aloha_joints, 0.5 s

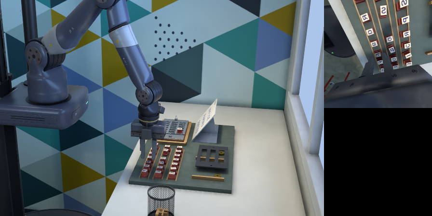R joints 19 55 95 0 30 -109, 461 -134 63, -1 0 -100, 100 0 -1, 25. Torso joints 531. Base. Camera 736 -1555 785, -15 92 -36, 99 17 2
[0.324, 0.966, 1.654, 0.002, 0.527, -1.898, 0.23, 0.531, 0.000, 0.000, 0.000]

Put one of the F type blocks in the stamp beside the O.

[0.322, 0.979, 1.652, -0.002, 0.515, -1.891, 0.23, 0.531, 0.000, 0.000, 0.000]
